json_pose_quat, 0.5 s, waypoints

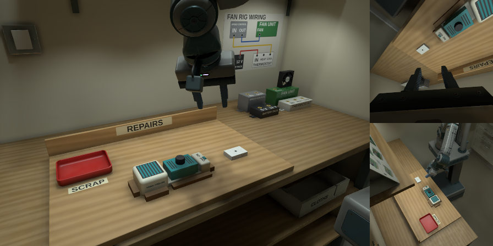R 416 361 217, 35 -39 -85, 56 82 -14, 45. Base. Camera -19 617 387, 84 -36 -41, -40 -92 0
{"arm": {"position": [0.416, 0.361, 0.217], "rotation": [0.233, 0.267, 0.924, -0.144], "gripper": 0.045}, "base": [0.000, 0.000, 0.000]}

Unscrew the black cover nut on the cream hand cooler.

{"arm": {"position": [0.435, 0.420, 0.171], "rotation": [0.092, 0.723, 0.685, 0.001]}}
